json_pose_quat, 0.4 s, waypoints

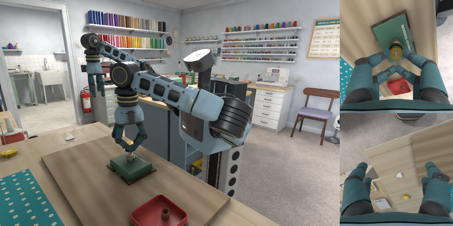R 522 -204 209, 0 0 -100, 0 100 0, 112, tips 19 -66 131, 19 66 131, -19 66 131, -19 -66 131. L 483 204 107, 0 0 -100, -100 9 0, 18, tips 19 16 130, 19 -18 131, -19 -5 126, -19 4 126. Base. Camera 618 721 384, -44 -84 -31, -89 46 1
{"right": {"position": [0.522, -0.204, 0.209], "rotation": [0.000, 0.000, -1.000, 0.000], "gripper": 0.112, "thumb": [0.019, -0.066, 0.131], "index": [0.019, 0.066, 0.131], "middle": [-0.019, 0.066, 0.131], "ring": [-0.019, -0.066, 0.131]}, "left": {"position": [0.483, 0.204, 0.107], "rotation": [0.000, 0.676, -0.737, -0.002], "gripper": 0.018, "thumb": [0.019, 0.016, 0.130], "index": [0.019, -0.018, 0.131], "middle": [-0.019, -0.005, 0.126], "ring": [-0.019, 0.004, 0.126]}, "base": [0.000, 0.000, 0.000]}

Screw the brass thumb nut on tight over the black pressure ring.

{"right": {"position": [0.522, -0.205, 0.209]}, "left": {"position": [0.484, 0.203, 0.113], "rotation": [0.000, 0.667, -0.745, -0.002], "gripper": 0.003, "thumb": [0.019, 0.008, 0.127], "index": [0.019, -0.004, 0.126], "middle": [-0.019, 0.003, 0.122], "ring": [-0.019, -0.004, 0.122]}}
